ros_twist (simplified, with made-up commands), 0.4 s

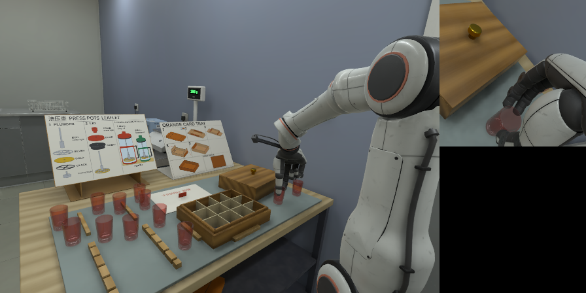R 445 -347 932, 0 0 -100, 40 -92 0, 37, tips 21 37 176, 33 95 178, 9 94 178, -14 57 91, -30 56 82. Base. Camera 4 405 1278, 71 -66 -23, -67 -74 6

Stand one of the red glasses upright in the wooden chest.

twist: {linear: {x: -0.003, y: 0.065, z: 0.137}, angular: {x: 0.00, y: -0.01, z: 0.06}}
gripper: {position: 0.022}
thumb: {thumb_x: 0.000, thumb_y: 0.009, thumb_z: -0.002}
index: {index_x: -0.001, index_y: -0.004, index_z: -0.001}
middle: {middle_x: 0.000, middle_y: -0.003, middle_z: 0.000}
ring: {ring_x: 0.000, ring_y: 0.002, ring_z: -0.012}
little: {little_x: 0.001, little_y: 0.003, little_z: -0.008}
cmd_vel: {linear: {x: 0.000, y: 0.000}, angular: {z: 0.000}}
